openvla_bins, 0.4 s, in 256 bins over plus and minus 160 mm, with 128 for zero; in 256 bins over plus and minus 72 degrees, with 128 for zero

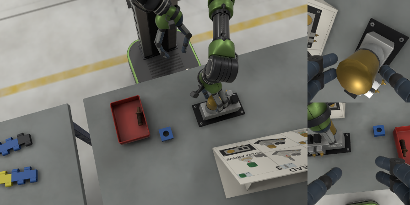R 73 -179 892, 21 82 53, -97 26 -2, 46, tips 0 -32 145, 12 31 147, -12 31 146. L 222 -4 952, 28 59 75, -51 -57 64, 57, tips 0 38 145, 12 -37 146, -12 -37 146. Base. Camera 1044, -6 -33 -94

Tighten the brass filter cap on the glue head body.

128 128 128 128 128 128 92 128 128 128 128 128 128 128 128 128 127 130 127 122 100 48 116 128 128 128 128 128 128 128 128 128 128 128 128
